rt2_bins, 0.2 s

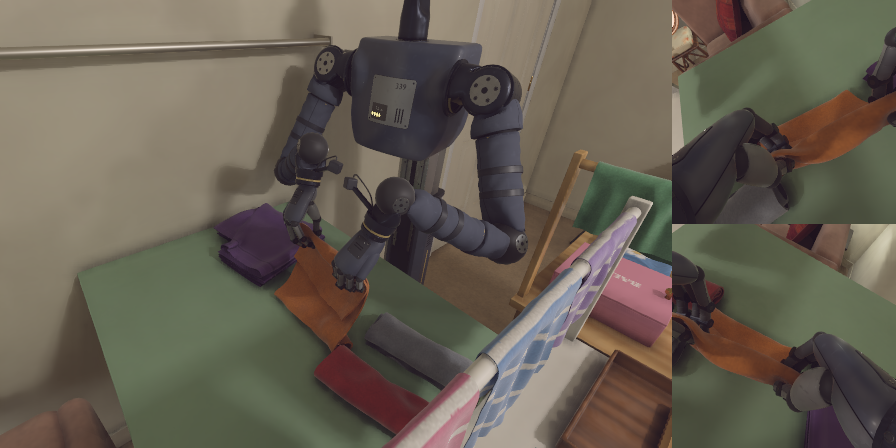R 394 -6 953, -26 29 -92, 94 -15 -31, 2, tips 16 42 123, 21 58 125, 3 60 125, -12 54 122, -28 56 110. L 426 131 939, -33 -19 -92, -94 16 30, 1, tips 15 -42 123, 20 -58 125, 3 -56 125, -13 -53 122, -28 -54 110. Base. Camera 909 486 1441, -66 -54 -53, -65 76 3

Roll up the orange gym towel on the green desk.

0 115 130 116 129 135 128 255 128 128 128 128 128 128 128 128 128 128 128 128 128 128 128 116 130 118 129 136 128 255 128 128 128 128 128 128 128 128 128 128 128 128 128 128 128 128 128 128
